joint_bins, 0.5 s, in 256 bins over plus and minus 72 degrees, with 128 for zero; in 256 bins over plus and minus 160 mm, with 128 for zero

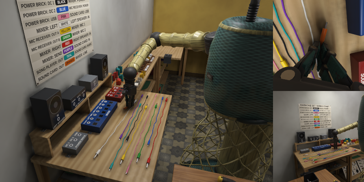R joints 74 63 84 120 73 77 26, 588 -290 26, -1 -1 -100, 56 -83 0, 6. Torso joints 672. Base. Camera 741 909 762, -14 -87 -46, -99 15 2

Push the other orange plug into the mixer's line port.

128 128 128 128 127 127 128 0 128 128 128 128
